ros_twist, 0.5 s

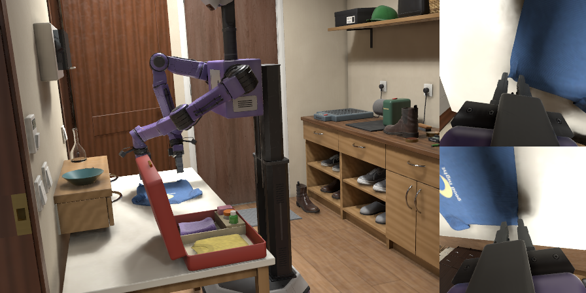R 305 -152 61, 0 31 -95, 1 -95 -31, 22. L 491 -135 62, 0 -21 -98, -1 98 -21, 22. Base. Camera 605 2077 619, -22 -96 -20, -97 24 -7

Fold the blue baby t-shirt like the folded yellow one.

right_twist: {linear: {x: -0.001, y: 0.008, z: 0.010}, angular: {x: -0.08, y: -0.01, z: 0.09}}
right_gripper: {position: 0.027}
left_twist: {linear: {x: -0.002, y: 0.018, z: 0.010}, angular: {x: 0.05, y: 0.02, z: 0.15}}
left_gripper: {position: 0.025}
cmd_vel: {linear: {x: 0.000, y: 0.000}, angular: {z: 0.000}}
